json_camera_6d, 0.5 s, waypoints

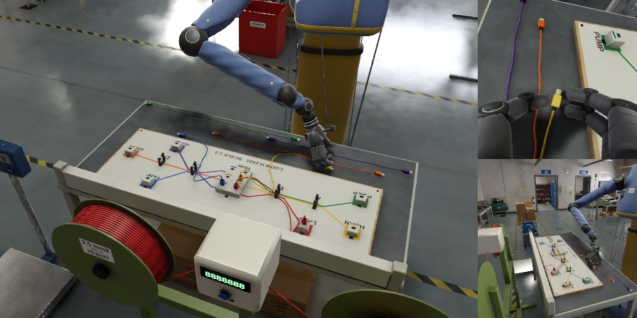R 378 17 1769, 44 86 25, -45 45 -77, 24, tips 0 -23 158, 15 23 160, -15 23 160. Base. Camera 1184, 0 -76 -64
{"arm": {"position": [0.378, 0.017, 1.769], "rotation": [0.779, -0.225, -0.586, -0.448, 0.453, -0.770], "gripper": 0.024, "thumb": [0.000, -0.023, 0.158], "index": [0.015, 0.023, 0.160], "middle": [-0.015, 0.023, 0.160]}, "base": [0.000, 0.000, 0.000]}

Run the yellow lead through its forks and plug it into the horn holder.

{"arm": {"position": [0.378, 0.029, 1.778], "rotation": [0.776, -0.233, -0.586, -0.446, 0.454, -0.771], "gripper": 0.020, "thumb": [0.000, -0.020, 0.157], "index": [0.015, 0.019, 0.159], "middle": [-0.015, 0.019, 0.159]}, "base": [0.000, 0.000, 0.000]}
